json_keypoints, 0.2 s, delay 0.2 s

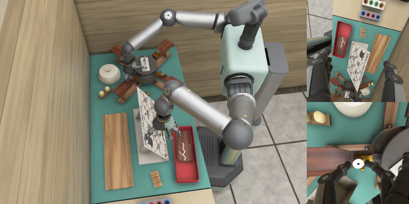R 649 -170 148, -2 -8 -100, -49 -87 8, 32, tips 0 -26 145, 23 102 129, 0 24 147, -23 102 129. L 407 383 441, 0 0 -100, 94 35 0, 126, tips 0 76 145, 23 -74 147, 0 -74 147, -23 -74 147. Base. Camera 393 962 1565, 5 -55 -83, -100 -9 0
{"right": {"points": [652.3, -160.7, 267.5, 662.0, -147.8, 145.8, 636.6, -192.8, 150.1], "thumb": [0.0, -25.7, 144.8], "index": [23.0, 102.3, 129.0], "middle": [0.0, 23.9, 146.9], "ring": [-23.0, 102.4, 129.2]}, "left": {"points": [407.6, 382.6, 561.3, 475.9, 407.9, 441.2, 338.9, 357.3, 441.4], "thumb": [0.0, 75.7, 144.9], "index": [23.0, -74.0, 146.6], "middle": [0.0, -74.0, 146.6], "ring": [-23.0, -74.0, 146.6]}, "base": [0.0, 0.0, 0.000]}

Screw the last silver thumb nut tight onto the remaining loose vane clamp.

{"right": {"points": [649.9, -160.3, 267.7, 653.0, -150.5, 146.4, 645.8, -190.7, 149.9], "thumb": [0.0, -18.8, 144.7], "index": [23.0, 102.4, 128.9], "middle": [0.0, 20.5, 146.1], "ring": [-23.0, 102.7, 128.7]}, "left": {"points": [407.6, 382.6, 561.3, 476.0, 408.0, 441.2, 338.9, 357.3, 441.4]}, "base": [0.1, 0.0, 0.000]}
